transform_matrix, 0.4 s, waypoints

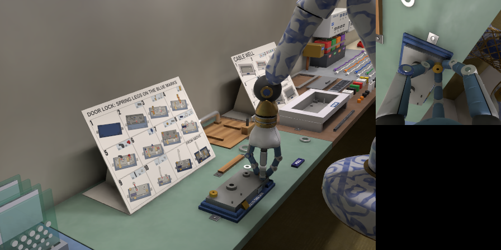R 400 13 871, 0 0 -100, -96 29 0, 19, tips 0 -18 147, 15 8 147, -14 8 147. Base. Camera 136 1042 1426, 41 -84 -36, -90 -43 -2
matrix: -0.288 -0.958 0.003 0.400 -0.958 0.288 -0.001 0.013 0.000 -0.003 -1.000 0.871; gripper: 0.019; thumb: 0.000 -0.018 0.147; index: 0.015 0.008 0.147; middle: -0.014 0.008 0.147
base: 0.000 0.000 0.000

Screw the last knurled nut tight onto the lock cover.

matrix: -0.288 -0.958 0.002 0.399 -0.958 0.288 -0.001 0.013 0.000 -0.002 -1.000 0.870; gripper: 0.001; thumb: 0.000 -0.005 0.141; index: 0.001 0.000 0.140; middle: -0.002 0.001 0.139
